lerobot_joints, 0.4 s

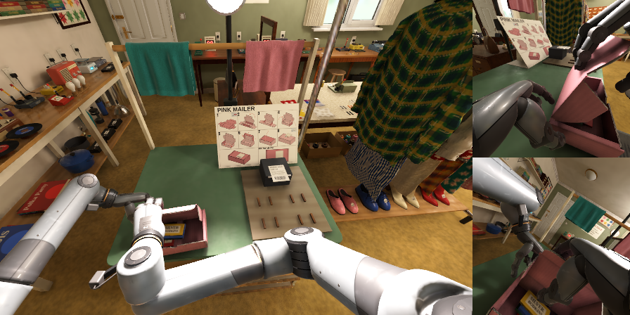R joints 42 3 -85 100 -22 -89 89, 411 223 952, 40 17 -90, 89 17 43, 60, tips 17 9 124, 27 86 125, 6 85 124, -16 84 121. L joints 11 47 -9 91 96 -81 -28, 480 270 857, -42 -39 -82, -68 73 -1, 40, tips 17 -8 124, 27 -85 125, 6 -44 75, -13 -40 67. Torso joints 694. Base. Head -6 43. Camera 132 -8 1454, 73 -7 -68, -10 -100 0
{"right_j1.pos": 41.5, "right_j2.pos": 2.6, "right_j3.pos": -84.5, "right_j4.pos": 99.8, "right_j5.pos": -22.4, "right_j6.pos": -88.8, "right_j7.pos": 89.3, "right_grip.pos": 63, "right_thumb_x.pos": 16.8, "right_thumb_y.pos": 8.8, "right_thumb_z.pos": 123.9, "right_index_x.pos": 27.2, "right_index_y.pos": 86.3, "right_index_z.pos": 124.8, "right_middle_x.pos": 5.6, "right_middle_y.pos": 85.2, "right_middle_z.pos": 124.3, "right_ring_x.pos": -15.9, "right_ring_y.pos": 84.4, "right_ring_z.pos": 121.4, "left_j1.pos": 10.7, "left_j2.pos": 47.2, "left_j3.pos": -9.0, "left_j4.pos": 90.9, "left_j5.pos": 96.0, "left_j6.pos": -81.0, "left_j7.pos": -27.6, "left_grip.pos": 42, "left_thumb_x.pos": 16.7, "left_thumb_y.pos": -7.6, "left_thumb_z.pos": 123.6, "left_index_x.pos": 27.0, "left_index_y.pos": -84.7, "left_index_z.pos": 124.6, "left_middle_x.pos": 5.6, "left_middle_y.pos": -43.7, "left_middle_z.pos": 74.6, "left_ring_x.pos": -13.1, "left_ring_y.pos": -40.0, "left_ring_z.pos": 66.6, "t1.pos": 693.9, "forward.pos": 0.0, "left.pos": 0.0, "turn_left.pos": 0.0, "pan.pos": -5.7, "tilt.pos": 43.0}

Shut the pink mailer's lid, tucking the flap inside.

{"right_j1.pos": 41.0, "right_j2.pos": 3.0, "right_j3.pos": -86.0, "right_j4.pos": 96.1, "right_j5.pos": -22.0, "right_j6.pos": -85.4, "right_j7.pos": 92.3, "right_grip.pos": 61, "right_thumb_x.pos": 16.7, "right_thumb_y.pos": 9.2, "right_thumb_z.pos": 123.9, "right_index_x.pos": 27.1, "right_index_y.pos": 83.0, "right_index_z.pos": 124.8, "right_middle_x.pos": 5.6, "right_middle_y.pos": 85.1, "right_middle_z.pos": 124.3, "right_ring_x.pos": -15.8, "right_ring_y.pos": 84.6, "right_ring_z.pos": 121.4, "left_j1.pos": 11.1, "left_j2.pos": 47.1, "left_j3.pos": -9.2, "left_j4.pos": 90.2, "left_j5.pos": 96.0, "left_j6.pos": -81.1, "left_j7.pos": -27.8, "left_grip.pos": 41, "left_thumb_x.pos": 17.5, "left_thumb_y.pos": -7.6, "left_thumb_z.pos": 123.6, "left_index_x.pos": 27.0, "left_index_y.pos": -84.7, "left_index_z.pos": 124.6, "left_middle_x.pos": 5.6, "left_middle_y.pos": -44.0, "left_middle_z.pos": 75.0, "left_ring_x.pos": -13.2, "left_ring_y.pos": -39.8, "left_ring_z.pos": 66.5, "t1.pos": 693.3, "forward.pos": 0.0, "left.pos": 0.0, "turn_left.pos": 0.0, "pan.pos": -5.5, "tilt.pos": 43.0}
